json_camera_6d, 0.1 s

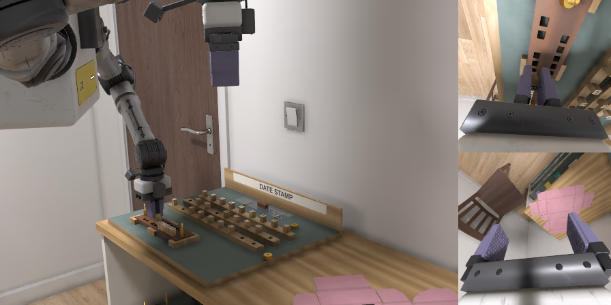R -8 -119 874, 4 96 26, -5 -26 96, 94. L -214 172 1678, 4 96 26, 80 -18 57, 13. Base. Camera 1513, -4 -96 -26
{"right": {"position": [-0.008, -0.119, 0.874], "rotation": [-0.998, 0.050, -0.040, -0.052, -0.258, 0.965], "gripper": 0.094}, "left": {"position": [-0.214, 0.172, 1.678], "rotation": [-0.595, -0.187, 0.782, 0.803, -0.185, 0.567], "gripper": 0.013}, "base": [0.000, 0.000, 0.000]}

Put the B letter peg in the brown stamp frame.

{"right": {"position": [-0.008, -0.119, 0.874], "rotation": [-0.998, 0.050, -0.039, -0.051, -0.258, 0.965], "gripper": 0.094}, "left": {"position": [-0.214, 0.175, 1.679], "rotation": [-0.595, -0.187, 0.781, 0.803, -0.185, 0.567], "gripper": 0.000}, "base": [0.000, 0.000, 0.000]}
